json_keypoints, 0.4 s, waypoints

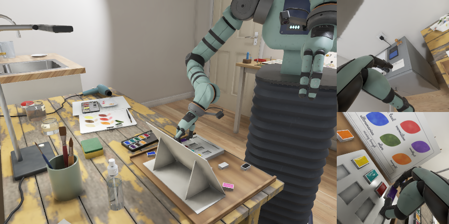R 394 -342 790, -1 -17 -99, 93 -36 6, 15, tips 14 20 90, 14 58 91, 5 38 53. L 566 -4 1090, 0 0 -100, -100 0 0, 81, tips 13 10 103, 18 -89 104, 3 -89 105. Base. Camera 1067 -34 1209, -81 -44 -37, -48 88 -1
{"right": {"points": [394.2, -321.5, 908.7, 377.2, -335.2, 789.4, 409.8, -347.9, 791.4], "thumb": [14.3, 20.2, 90.3], "index": [14.2, 58.1, 91.2], "middle": [5.2, 37.5, 53.0]}, "left": {"points": [566.0, -3.9, 1209.6, 515.3, -3.6, 1089.7, 615.9, -3.6, 1089.4], "thumb": [12.7, 10.3, 103.3], "index": [17.8, -89.0, 104.3], "middle": [3.4, -89.5, 105.3]}, "base": [0.0, 0.0, 0.000]}

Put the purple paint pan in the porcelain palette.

{"right": {"points": [392.2, -340.4, 900.1, 382.0, -360.8, 781.9, 400.0, -369.4, 783.5], "thumb": [14.7, 26.1, 88.3], "index": [15.1, 52.6, 89.3], "middle": [5.2, 37.1, 53.2]}, "left": {"points": [566.2, -3.6, 1209.6, 515.5, -3.3, 1089.8, 616.1, -3.3, 1089.4]}, "base": [0.1, 0.0, 0.000]}
